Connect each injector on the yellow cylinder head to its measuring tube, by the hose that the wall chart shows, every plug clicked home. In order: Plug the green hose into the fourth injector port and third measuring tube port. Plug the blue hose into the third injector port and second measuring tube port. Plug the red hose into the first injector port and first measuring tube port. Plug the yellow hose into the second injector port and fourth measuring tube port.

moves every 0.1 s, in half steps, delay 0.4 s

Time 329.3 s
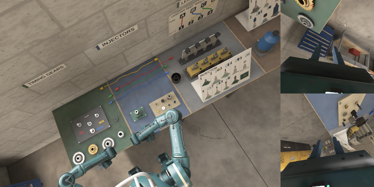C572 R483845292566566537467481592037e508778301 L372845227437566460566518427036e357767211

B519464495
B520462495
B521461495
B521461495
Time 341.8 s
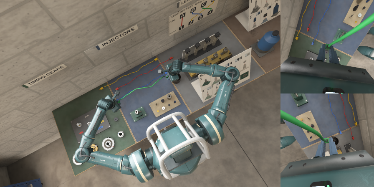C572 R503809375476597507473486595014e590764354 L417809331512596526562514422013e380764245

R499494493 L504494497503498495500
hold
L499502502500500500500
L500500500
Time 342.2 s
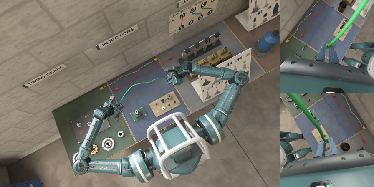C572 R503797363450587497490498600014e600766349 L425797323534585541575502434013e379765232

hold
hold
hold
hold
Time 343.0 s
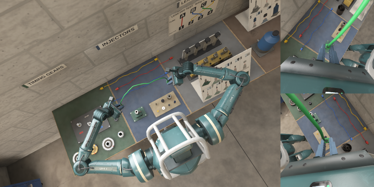C572 R502796362449586496491500600014e601766348 L426796323536583542576500435013e379765231

B493479500
B492476500
B490472500
B489469500
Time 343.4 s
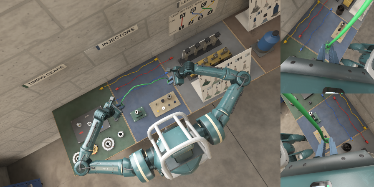C572 R504796362449586496491500600014e603766349 L428796323536583542576500435013e381765231

B488466500
B488464500
B487463500
B487462500
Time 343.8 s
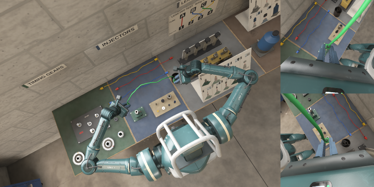C572 R515796364449586496491500600014e614766350 L438797325536583542576500435013e391765233

B486461500
B486461499
B487462499
B487463500
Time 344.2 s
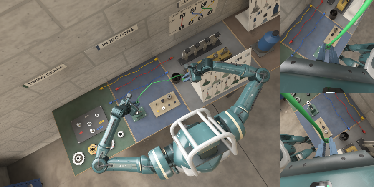C572 R531796366449586496491500600014e629766352 L454796327536583542576500435013e407765235

B488465500
B489466500
B490469500
B490473500
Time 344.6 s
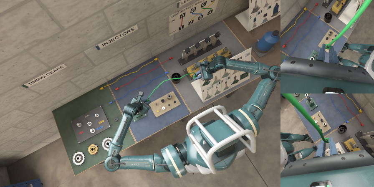C572 R548796368448586496491500600014e647766354 L472796329536583542575500434013e424765237

B491477500
B493480500
B495484500
B497489500
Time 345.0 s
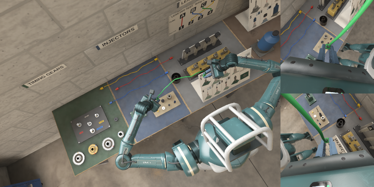C572 R563796371448586496491500600014e662766357 L487796332536583542576500434013e439765240

B498494500
hold
B500497500
B500494500
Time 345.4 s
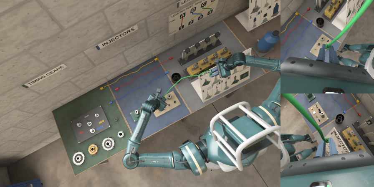C572 R572796372448586496491500600014e671766358 L496796333536583542576500434013e448765241

B501490500
B501487500
B501483500
B501480500
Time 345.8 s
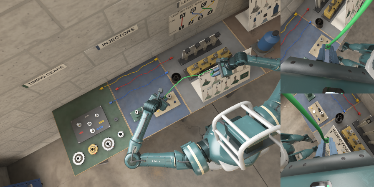C572 R574796372449586496491500600014e673766358 L497796333536583542576500434013e450765241

B501477500
B502474500
B502471500
B502468500
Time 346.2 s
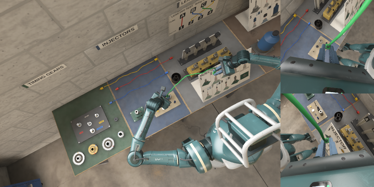C572 R578796375449586496491500600014e677766361 L501796336536583542576500434013e454765244

B502467500
B502465501
B502463501
B502461500
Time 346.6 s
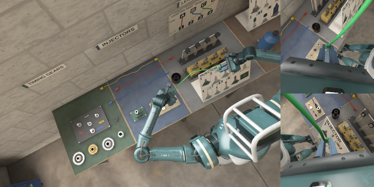C572 R587796380449586496491500600014e686766366 L511796341536583542576500434013e463765249

B503460500
B503460500
B503460500
B502459500
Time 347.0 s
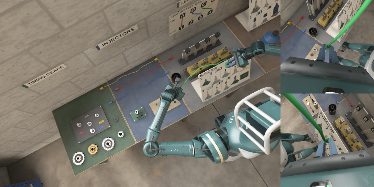C572 R600796387449586496491500600014e699766374 L523796348536583542576500435013e476765256

R500500500 B502459501
B503460501
B503462500
B502463500
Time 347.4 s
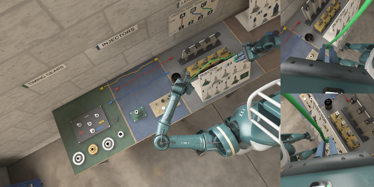C572 R614796396449586496491500600014e713766382 L538796357536583542576500435013e490765265

B502464500
B502465500
B502468500
B502471500
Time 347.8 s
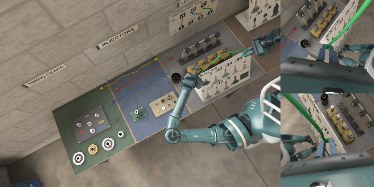C572 R629796405448586496491500600014e727766391 L552796366536583542576500435013e505765273

B502473500
B502475500
B501478500
B501482500
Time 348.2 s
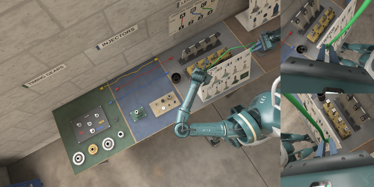C572 R641796412448586496491500600014e740766398 L565796373536583542576500435013e517765281

B501486500
B501489501
B500493500
B500496500
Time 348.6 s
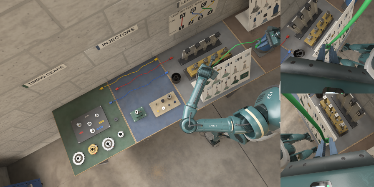C572 R650796418448586496491500600014e749766404 L574796379536583542576500435013e526765286

hold
hold
hold
hold
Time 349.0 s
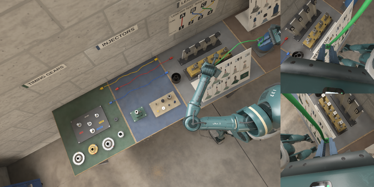C572 R654796420449586496491500600014e753766406 L578796381536583542576500435013e531765289

R498500504 L502500505500498500500
R485500519500496500500 L504500531500490500500
R470498541500492500500 L505500564500480500500
R453498559500486500500 L507500599500470500500
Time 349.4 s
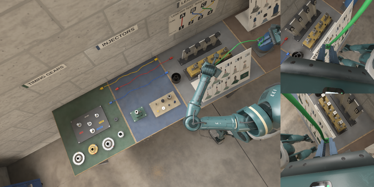C572 R654796420449586496491500600014e753766407 L578796381536583542576500435013e531765289

R444498572500484500500 L509498620500462500500
R437502580499484502500 L510496632500456500500e527478616
R438508578499484502500 L510498632502456501500e539474615
R445528566500486500500 L510496632502456501500
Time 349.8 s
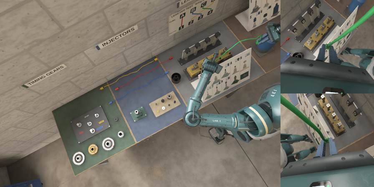C572 R652796424449586494488500599014e749766409 L579796387533583544580500440013e531765295

R456552549502490501500e443514513 L509498629502458501500
R466576530502494501500 L509498629502456501500
R475590514502496501500 L509508625502458501500
R479596500 L505544602502468501500
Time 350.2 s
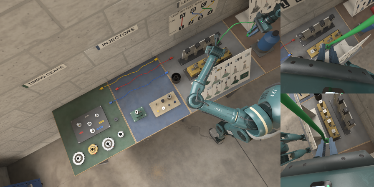C572 R638797442449585486475501597014e733767416 L582796417517584552595500469013e537761318

R480590494 L501580575502482501500
R476580490 L497596553503492499500e533546536
R473570490499500502500 L495594540e528542528
R473560490 L496582534
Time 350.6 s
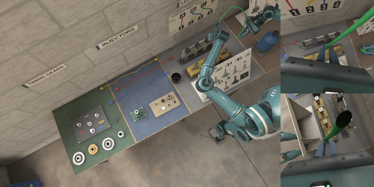C572 R632811447450585485471500596014e723772418 L584797440502584555600500495013e551758341

R475552491 L497568532
R476538494 L498548530
R475532491 L498538526
R477526492e479506500 L499530524
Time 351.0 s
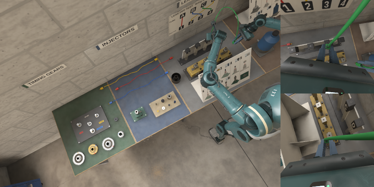C572 R628828446450585485471500596014e720780418 L584814453498583556600500504013e560766350

R481524492 L498526521
R488514496 L498516512
L500504504
hold
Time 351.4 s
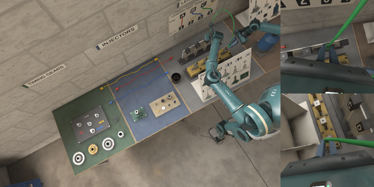C572 R622838444450585485471500596014e715785418 L584826459498583556600500503013e567773355

hold
hold
hold
hold
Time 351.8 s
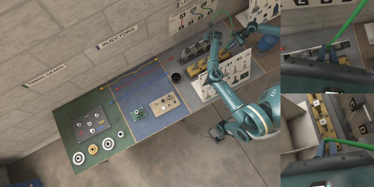C572 R620841444450585485471500596014e712785418 L584829462498583556600500503013e571776357

hold
hold
L500498500
hold
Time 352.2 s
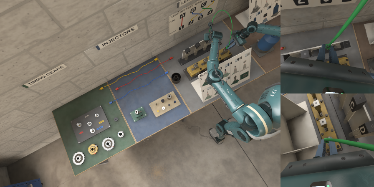C572 R620841444450585485471500596014e712785418 L584829462498583556600500503013e571776357

hold
hold
R504510509 L506512497
R508518515 L513524493501500503500
R506518510 L510524494
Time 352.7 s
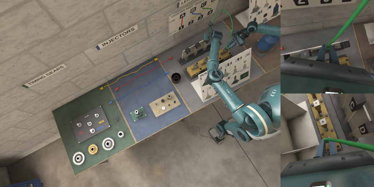C572 R620841444450585485471500596014e712785418 L584829462498583556600500503013e571776357

R503514504 L504516497
R500510500 L500510500
R498508499 L500510500
R498508499 L501508503
R496508498 L500508504
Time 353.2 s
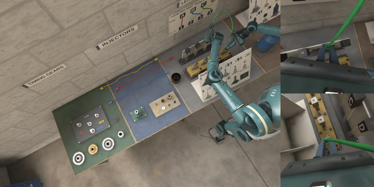C572 R621844446450585485471500596014e712787418 L586832461497583556600501503013e570777357

R498510499 L501508503
R500512500 L500510500
R500514500 L500512500
R500516500 L500516500
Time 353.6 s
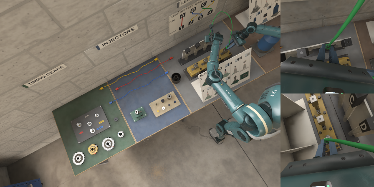C572 R621846446450585485471500596014e712788417 L586834461497583556600501503013e571778357

R500516500499500497500 L500516500
hold
hold
hold
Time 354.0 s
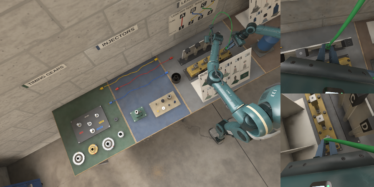C572 R621847446449585485471499596014e711788417 L586835461497582557600501503013e572779357

hold
R500524500500500496500 L500524500494500499500
R500536500501500494500 L500536500492500498500
R500548500502500492500 L500548500489500499500
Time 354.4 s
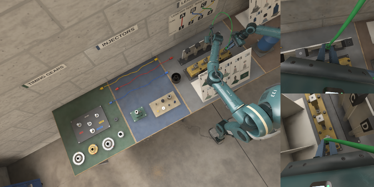C572 R621847446450585485471500596014e711789417 L586836461497582557600501503013e571780357

R500558500501500489500 L500558500488500498500
R499558502 L500558500
hold
R500550500
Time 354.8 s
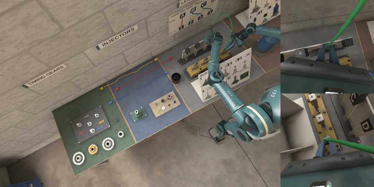C572 R621848446450586486471499596014e710789417 L586836461497583556600501503013e573780358

hold
hold
R500534500498498495500 L500534500492500498500e504500500
R500520500497498496500 L500520500496500498500
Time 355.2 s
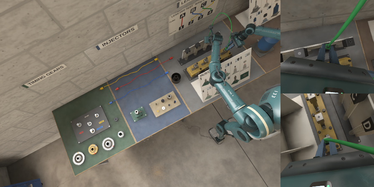C572 R620849446451586487471499596014e709790417 L586838461497583556600501504013e575781359

R500510500498500499500 L500510500498500499500
R500500500497500501500 L500502500500500500500
R500496500 L500498500
R500494500499500502500 L500494500
hold
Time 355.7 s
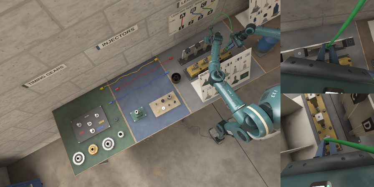C572 R620849446451586486471499596014e710790417 L586838461497583556600501504013e573780358

hold
R500498500500500500510 L500498500500500500510
R500500500500500500522 L500502500500500500522
hold
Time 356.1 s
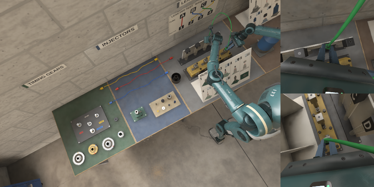C572 R620849446451586485471500596014e711790417 L586838461498583555600501504013e572780357

hold
hold
R502500501 L500498496
R513482505e514484503 L499476484
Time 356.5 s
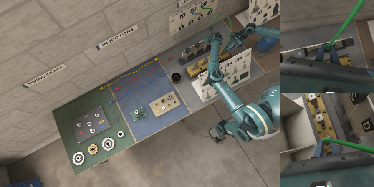C572 R620848446451586485471500596027e711789417 L586837461498583555600500503022e573779358

R525458509e526472507 L501448469
R535432511 L503418456
R541420512501500498500 L504398450
R539408512 L504384454e457436466
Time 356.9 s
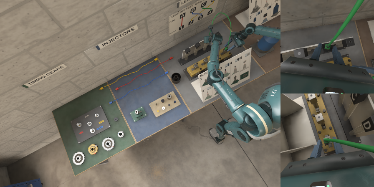C572 R621849446451586485471500596036e711790417 L586838461498583555600500503035e572779357

R533402511 L504380459e468434470
R527398510 L501390451498508499500e466440462
R521398507 L499410434498516499500
R519396499500502500500 L491442405500528500500
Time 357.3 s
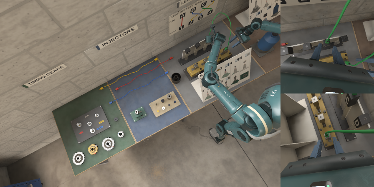C572 R626838447450586485471500596036e718783418 L586825454497583556600501504035e562771351

R522406484501504498500 L487476383501538498500
R532422469501506498500e540462492 L486496373499542497500
R541440452500510500500e557470487 L487500374498544499500
R551466434499514502500e577482477 L489498375500544500500
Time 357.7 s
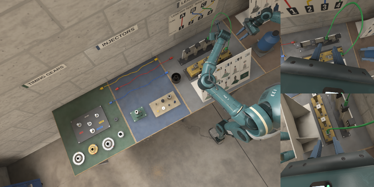C572 R633815450450586485471500596036e723774418 L586800442500583555600501498035e553759343

R557488422499516502500 L488500372500544500500
R557496417500516500500 L487498371499542497500
R552498423500516500500 L487500378498540499500e482510389
R544502437497512501500 L490500400500534500500
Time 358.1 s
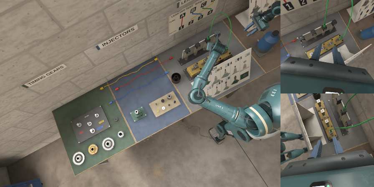C572 R638799445450586487474499597036e731766417 L583796420514583554597500475035e538760321

R533502454497508501500 L492500426500526500500
R518502475498504499500 L495502461498516499500
L498502487
hold
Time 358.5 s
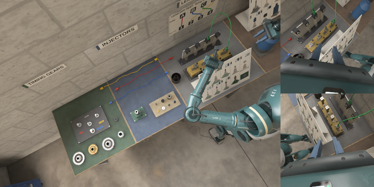C572 R650795427448585494487499599036e747766410 L579795391531583547583501445035e532764298

hold
R501500498
B500502500
B500505500
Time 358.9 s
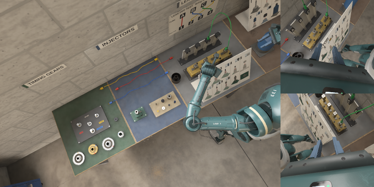C572 R654795420448585495491500600036e753766407 L578795381536583543576501434035e531765288

B500509500
B500513500
B499516500
B499519500
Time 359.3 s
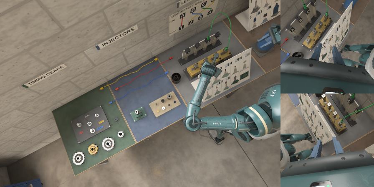C572 R654795420448585495491500600036e753766407 L578795381536583542576500435035e531765288

B499522500
B499526500
B499529500
B499531500
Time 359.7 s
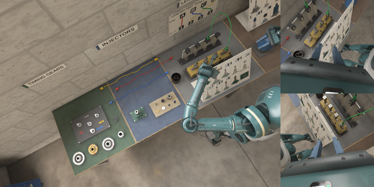C572 R650795418448585495491500600036e748766404 L573795379536583542576500435035e527765286

B499533500
B499534499
B499537499
B499539500
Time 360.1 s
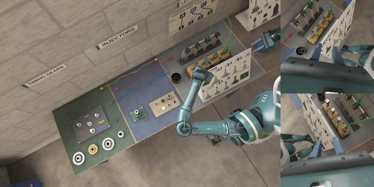C572 R641795413448585495491500600036e739766399 L564795374536583542576500435035e517765281

B499539500
B499540500
B499541500
B499540500
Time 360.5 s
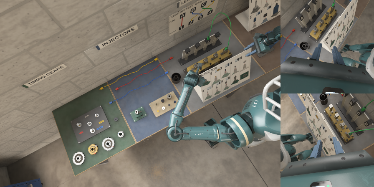C572 R628795406448585495491500600036e727766392 L552795367536583542575500434035e505765274

B499539500
B499540500
B499539500
B499537499
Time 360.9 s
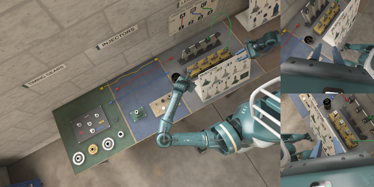C572 R613795398448585495491500600036e712766384 L537795359536583542576500434035e490765266

B499536499
B499534500
B499532500
B499529500
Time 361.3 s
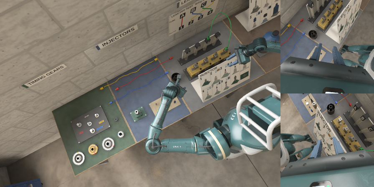C572 R599795390448585495491500600036e697766376 L522795351537583542576500434035e475765258

B499527500
B499523500
B499520500
B499517500
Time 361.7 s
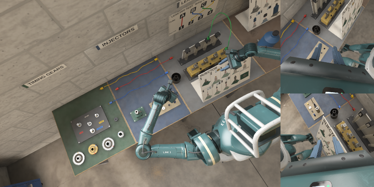C572 R586795383448585495491500600036e685766369 L510795344537583542575500434035e463765251

B500513500
B500509500
B500506500
hold
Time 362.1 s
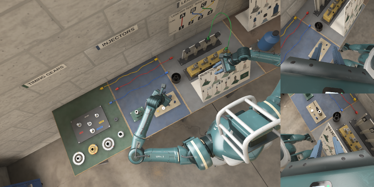C572 R577795378448585495491500600036e676766364 L501795339537583542575500434035e454765246

B501503500
B502506500
R499500502 B503510500
B504515500
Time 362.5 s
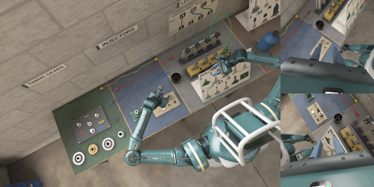C572 R574795376448585495491500600036e672766362 L497795337537583542575500434035e450765244

B505519500
B506523500
B507526500
B508530499
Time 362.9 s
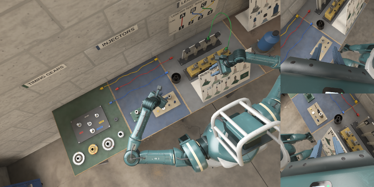C572 R572795375448585495491500600036e670766362 L495795336537583542575500434035e448765244

B509533499
B510535500
B511537500
B511538500
